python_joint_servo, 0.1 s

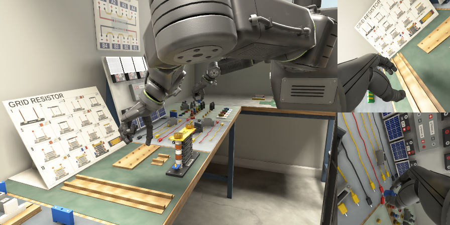R joints 103 86 -119 93 64 -40 -2, 497 -558 147, 2 -45 -89, 97 24 -10, 5, tips 13 26 104, 13 50 105, 6 37 54, -8 34 49, -18 33 44. L joints 103 66 -119 133 44 -63 81, 453 221 163, 0 0 -100, -100 1 0, 46, tips 13 -10 104, 20 -68 105, 6 -69 105, -8 -34 55, -18 -32 50. Torso joints 747. Base. Camera 133 766 378, 38 -90 -22, -92 -38 -2
right.servo_j([1.796, 1.498, -2.077, 1.616, 1.118, -0.703, -0.043])
right.gripper.move(0.005)
right.move_thumb(0.013, 0.026, 0.104)
right.move_index(0.013, 0.050, 0.105)
right.move_middle(0.006, 0.037, 0.054)
right.move_ring(-0.008, 0.034, 0.049)
right.move_little(-0.018, 0.033, 0.044)
left.servo_j([1.805, 1.145, -2.083, 2.320, 0.767, -1.104, 1.414])
left.gripper.move(0.046)
left.move_thumb(0.013, -0.010, 0.104)
left.move_index(0.020, -0.068, 0.105)
left.move_middle(0.006, -0.069, 0.105)
left.move_ring(-0.008, -0.034, 0.055)
left.move_little(-0.018, -0.032, 0.050)
torso.move(0.747)
base.move(0.000, 0.000, 0.000)

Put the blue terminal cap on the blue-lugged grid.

right.servo_j([1.805, 1.537, -2.032, 1.875, 0.974, -0.850, 0.146])
right.gripper.move(0.000)
right.move_thumb(0.014, 0.039, 0.100)
right.move_index(0.015, 0.038, 0.100)
right.move_middle(0.006, 0.038, 0.053)
right.move_ring(-0.008, 0.035, 0.047)
right.move_little(-0.018, 0.034, 0.043)
